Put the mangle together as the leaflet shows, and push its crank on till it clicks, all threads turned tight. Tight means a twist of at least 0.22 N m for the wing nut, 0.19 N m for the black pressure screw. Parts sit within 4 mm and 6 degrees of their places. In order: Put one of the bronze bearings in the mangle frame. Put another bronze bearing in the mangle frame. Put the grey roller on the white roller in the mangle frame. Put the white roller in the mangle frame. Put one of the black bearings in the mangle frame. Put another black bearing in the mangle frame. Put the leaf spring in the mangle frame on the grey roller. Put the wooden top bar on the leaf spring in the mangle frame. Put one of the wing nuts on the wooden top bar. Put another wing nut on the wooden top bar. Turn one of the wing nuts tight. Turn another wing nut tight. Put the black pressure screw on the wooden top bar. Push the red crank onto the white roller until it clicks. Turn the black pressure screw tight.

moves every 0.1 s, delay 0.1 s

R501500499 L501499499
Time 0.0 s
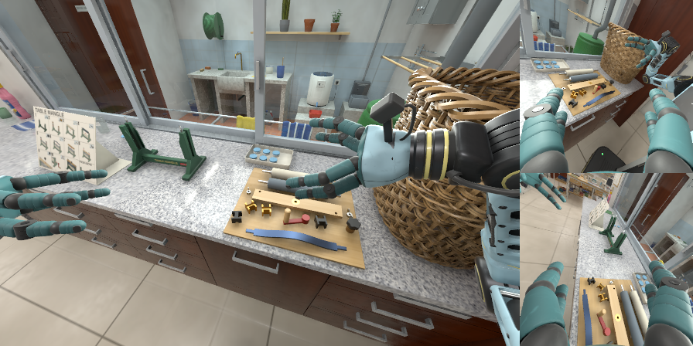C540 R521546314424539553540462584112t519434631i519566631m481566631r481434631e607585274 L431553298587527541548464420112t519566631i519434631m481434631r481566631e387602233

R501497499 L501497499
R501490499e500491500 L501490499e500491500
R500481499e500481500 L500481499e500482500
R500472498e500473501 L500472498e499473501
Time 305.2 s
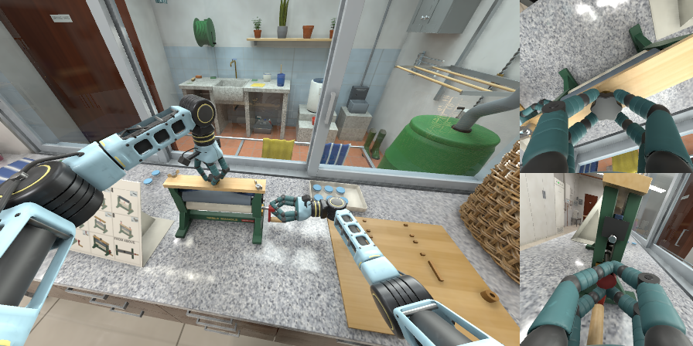C540 R513634355401511510507478597000t520503627i519511633m481505629r481494629e573612274 L461597359501600500417501556018t518517629i519483630m481483630r481518630e416555298

Lt499477489i502542468m502542469r502457467
Li502542468m502542469r502457467
Li502542468m502542469r502457467
Li502542468m502542469r502457467
Li502542468m503542469r502457467
Li502542468m503542469r502457467
R502499499t499508496r500520488 Lt499482492i502535478m502534479r502464478
R503499499t499500499i500481488m500489493r500512492 L498497500t500494498i501513495m501513495r501486495
Rt499486503i500498496m500505500r500496499 Lt500501500i500499500m500499500r500501500
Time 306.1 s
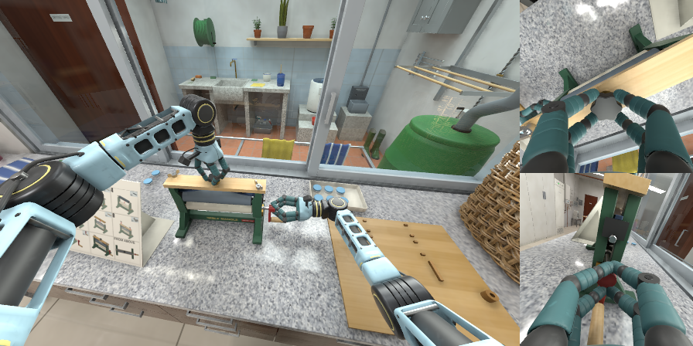C540 R514634355401511510507478597000t520502627i519510632m481505629r481494630e573612274 L461597359501600500417501556020t519517629i519481630m481481630r481518630e416555298

Rt499476504i500511498m500516502r500484501 Lt500503500i500497500m500497500r500503500
Rt499476504i500513499m500517502r500484501 Lt500506500i500497500m500496500r500505500
Rt499481503m500517502r500483502 Lt500508501i500495500m500494500r500507500
Rt500493501m500508501r500492501 L500498499t500507502i500494500m500494500r500506501
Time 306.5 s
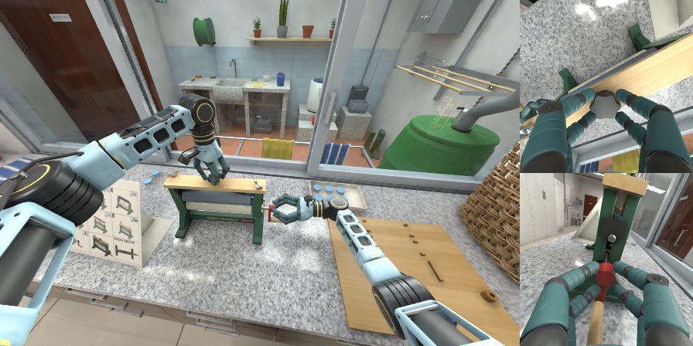C540 R515634355401511510508478597029t519477631i519522631m481522631r481478631e573611274 L461597359501600500418501557031t519524629i519476631m481476631r481524630e416554298

R501499499 L500496499
R503499498t500501500i500501500r500501500 L500492497i500498500m500498500
R509499497r500501500 L500485493
R515498494 L500478486r500501500e494489496
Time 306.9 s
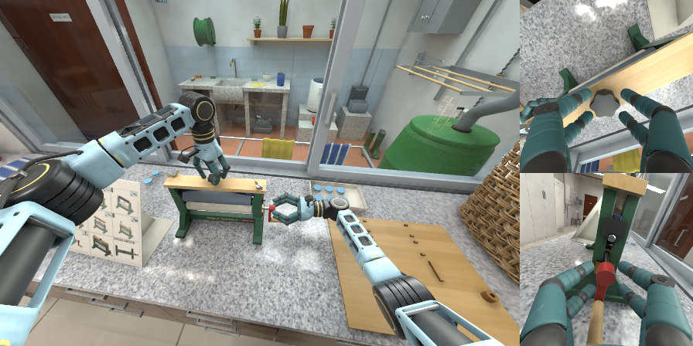C540 R516634354401511510508478597031t519477631i519523631m481524631r481477631e574611273 L461595359501600500418501557038t519527631i519473631m481473631r481526631e416554297

R520494486e516505488 L500471474
R523489476 L499466462
R521482463 L499464452e475484486
R516478452 L499466447e475481484
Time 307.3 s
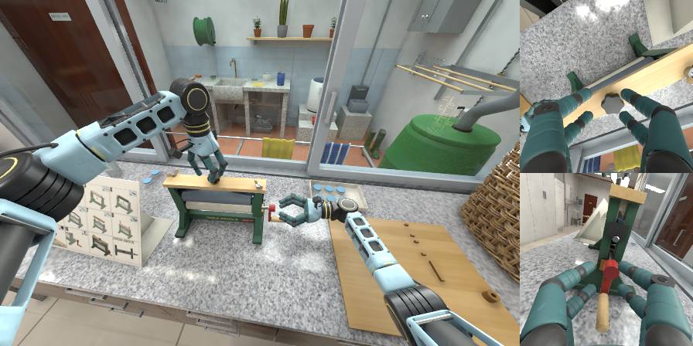C540 R522631348401511511508478597030t519477631i519523631m481524631r481477631e581614266 L461584349501600500418500557038t519527631i519473631m481473631r481527631e409548294

R510475447 L499472451e478480484
R505475449 L499479460e484480486
R502480458 L499487474
R500486470 L500493485
